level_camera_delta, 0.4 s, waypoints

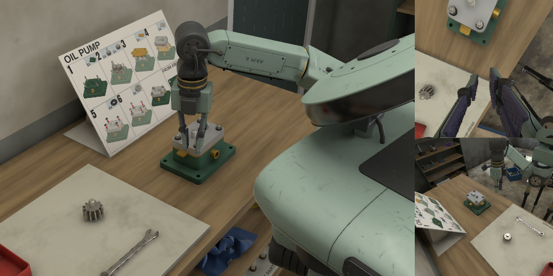R -28 674 951, 0 100 -1, 98 0 -17, 20. Base. Camera 848, 1 57 82, 100 -1 0

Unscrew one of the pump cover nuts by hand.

R508525579501588500500 B500500500
